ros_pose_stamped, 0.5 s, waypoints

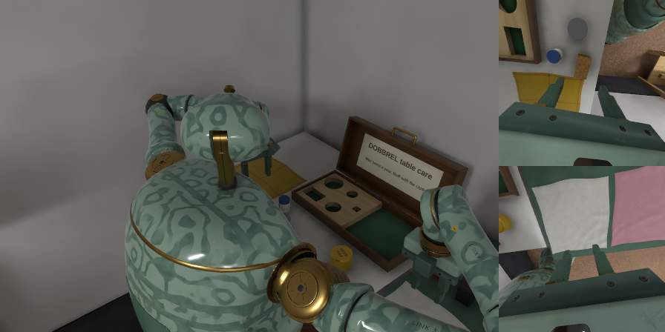R 314 -323 214, 0 -1 -100, 0 -100 1, 40. L 371 281 166, -1 0 -100, -98 22 1, 64. Base. Camera -289 -575 923, 49 67 -56, 77 -63 -7
right_pose: {position: {x: 0.3139, y: -0.3229, z: 0.2139}, orientation: {x: 1.000, y: -0.002, z: 0.000, w: 0.003}}
right_gripper: {position: 0.0400}
left_pose: {position: {x: 0.3705, y: 0.2806, z: 0.1658}, orientation: {x: 0.626, y: -0.780, z: -0.003, w: 0.002}}
left_gripper: {position: 0.0643}
base: {forward: 0.0000, left: 0.0000, turn_left: 0.000}

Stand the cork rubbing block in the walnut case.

right_pose: {position: {x: 0.3140, y: -0.3230, z: 0.2138}, orientation: {x: 1.000, y: -0.002, z: 0.000, w: 0.003}}
left_pose: {position: {x: 0.3672, y: 0.2816, z: 0.0363}, orientation: {x: 0.630, y: -0.777, z: -0.008, w: 0.002}}
base: {forward: 0.0001, left: 0.0000, turn_left: 0.000}
